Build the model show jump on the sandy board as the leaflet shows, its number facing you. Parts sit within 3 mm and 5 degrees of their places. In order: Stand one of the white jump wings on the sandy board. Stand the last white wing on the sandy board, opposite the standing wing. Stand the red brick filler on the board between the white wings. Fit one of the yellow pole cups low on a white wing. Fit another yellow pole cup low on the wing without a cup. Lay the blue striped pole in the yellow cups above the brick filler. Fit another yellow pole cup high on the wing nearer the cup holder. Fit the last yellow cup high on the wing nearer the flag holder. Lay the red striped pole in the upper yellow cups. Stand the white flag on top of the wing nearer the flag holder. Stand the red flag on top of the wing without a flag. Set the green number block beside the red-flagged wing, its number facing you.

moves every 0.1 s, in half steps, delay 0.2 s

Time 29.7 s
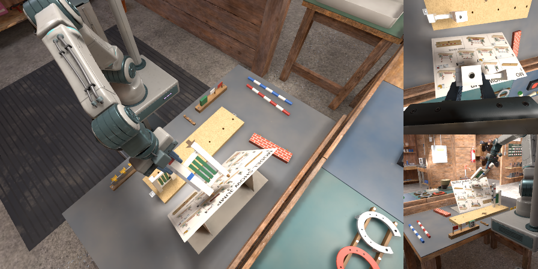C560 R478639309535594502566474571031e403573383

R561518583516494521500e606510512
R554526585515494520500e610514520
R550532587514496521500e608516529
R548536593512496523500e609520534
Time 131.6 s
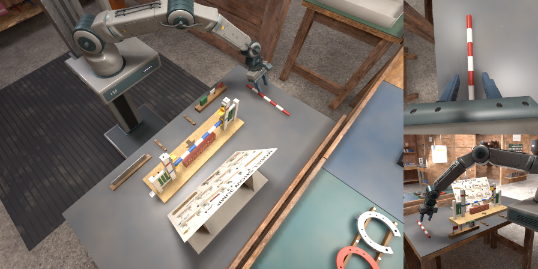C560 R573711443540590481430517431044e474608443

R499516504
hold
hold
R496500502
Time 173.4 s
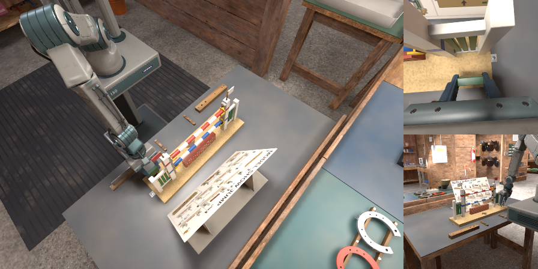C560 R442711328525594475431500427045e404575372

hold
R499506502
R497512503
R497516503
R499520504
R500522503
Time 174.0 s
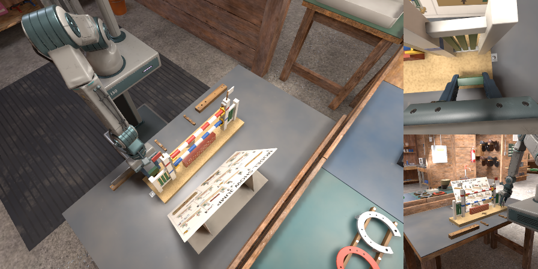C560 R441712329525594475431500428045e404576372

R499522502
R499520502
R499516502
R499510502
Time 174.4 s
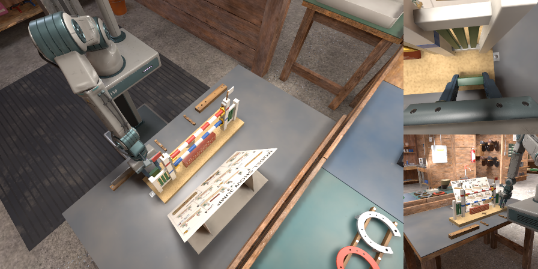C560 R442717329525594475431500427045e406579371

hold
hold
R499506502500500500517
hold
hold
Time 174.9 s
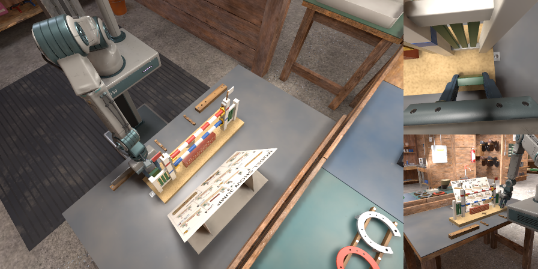C560 R441718329525593475431499427045e408580370

hold
hold
R499504502
hold
hold
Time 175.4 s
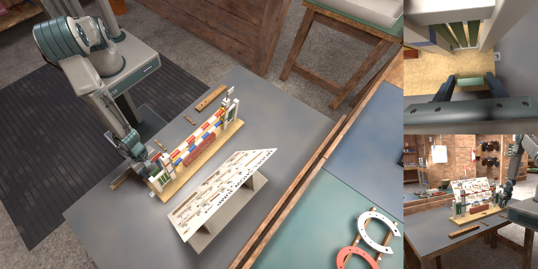C560 R442719329525593475431499427062e408580370

R497498503
R496492505
R494482508
R488470511
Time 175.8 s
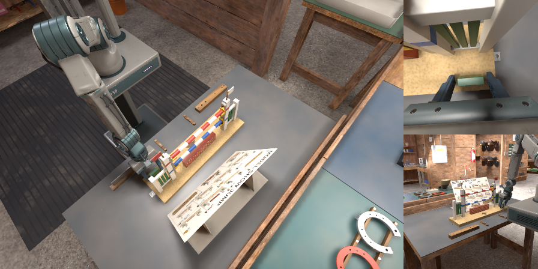C560 R441718329525593475431499427062e408580370

R479458516
R468448523
R454442527
R445438533
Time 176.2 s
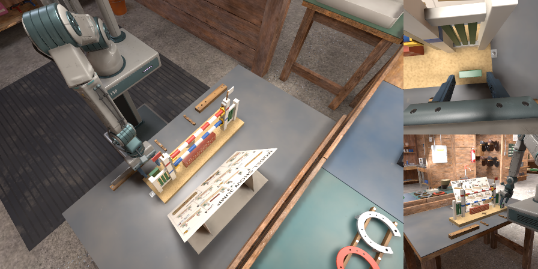C560 R439711331525593475431499428062e405575373

R441440534
R445448533
R456460526
R469474519
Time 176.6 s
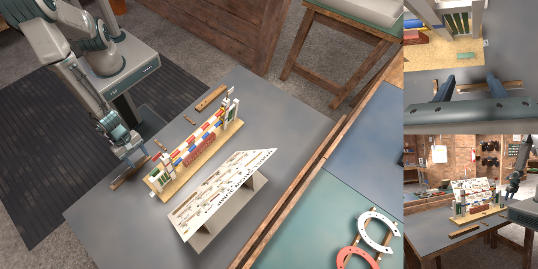C560 R428699337525593475431499428062e394563380

R481486510
R491496505
hold
hold
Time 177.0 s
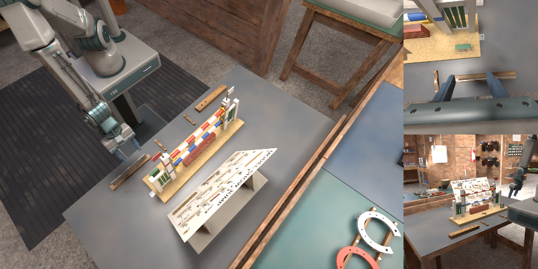C560 R422694340525593475431499428062e385558385

hold
hold
hold
hold
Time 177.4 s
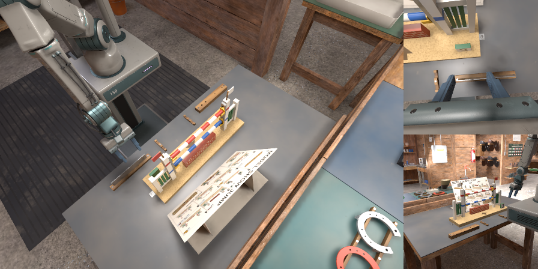C560 R422694340525594475431499427062e385558385

hold
hold
hold
hold
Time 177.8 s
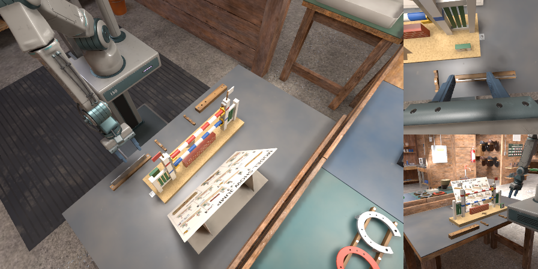C560 R422694340525594475431499427062e385558385

done
